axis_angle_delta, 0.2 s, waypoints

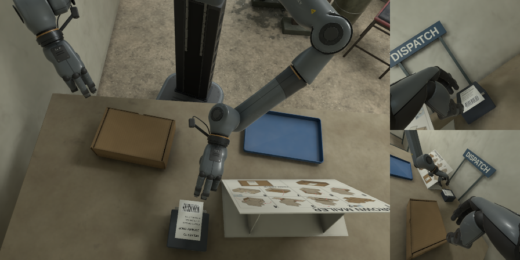R 523 -138 279, 8 12 -99, 58 80 14, 29, tips 17 24 124, 26 70 124, 6 70 125, -13 40 66. L 653 272 146, 55 1 -83, -82 -18 -54, 33, tips 16 -22 124, 26 -72 124, 6 -71 124, -13 -40 67. Base. Camera 839 282 921, -42 -11 -90, -34 94 5

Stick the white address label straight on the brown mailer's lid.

right position: 0.0 0.0 0.0; gripper: 2.9; thumb: 0.0 0.0 0.0; index: 0.0 0.0 0.0; middle: 0.0 0.0 0.0; ring: 0.0 0.0 -0.1
left position: 0.6 -1.7 -4.6; rotation: 0.11 -0.99 -0.06 15.5; gripper: 3.3; thumb: 0.0 0.0 0.0; index: 0.0 0.0 0.1; middle: 0.0 0.1 0.0; ring: 0.0 0.0 0.0
base: 0.0 0.0 0.0
